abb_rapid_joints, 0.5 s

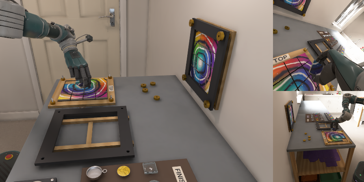R joints 48 97 -68 123 53 -106 140, 296 -514 77, -3 -14 -99, -35 -93 14, 44, tips 15 15 124, 24 74 125, 6 74 125, -10 42 56, -22 42 51. Torso joints 661. Base. Camera -225 -1152 452, 73 51 -46, 58 -81 2
MoveAbsJ [48.1,96.7,-67.8,122.6,53.0,-105.7,139.8], vmax, fine, tool0;
g_MoveTo 43.8;
Set_thumb [15.0,15.3,124.5];
Set_index [24.0,73.6,125.4];
Set_middle [6.2,74.5,125.1];
Set_ring [-9.9,42.1,56.0];
Set_little [-21.7,41.7,50.9];
Set_torso [660.9];
Set_base [0.0,0.0,0.0];

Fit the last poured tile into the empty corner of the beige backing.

MoveAbsJ [48.0,96.7,-67.8,122.5,53.0,-105.6,139.7], vmax, fine, tool0;
g_MoveTo 28.6;
Set_thumb [15.9,26.7,122.9];
Set_index [23.6,67.7,124.4];
Set_middle [6.2,69.5,123.9];
Set_ring [-10.4,41.6,56.6];
Set_little [-21.4,41.7,50.9];
Set_base [110.7,110.6,-11.2];
